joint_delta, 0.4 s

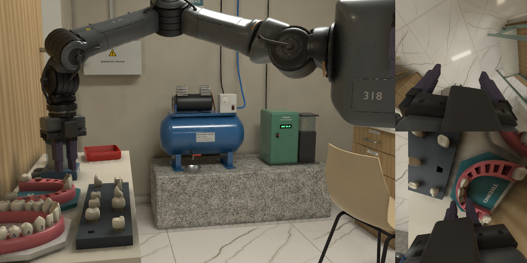R joints 14 110 -43 79 -66 25 9, 258 -745 79, 0 0 -100, 91 -42 0, 23. L joints 158 13 -114 118 -48 55 -158, 321 12 320, 0 0 -100, 0 -100 0, 94. Torso joints 548. Base. Camera 1015 -56 333, -90 -40 -17, -41 91 0

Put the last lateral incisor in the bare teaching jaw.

R641553397684513448752503 B500500500
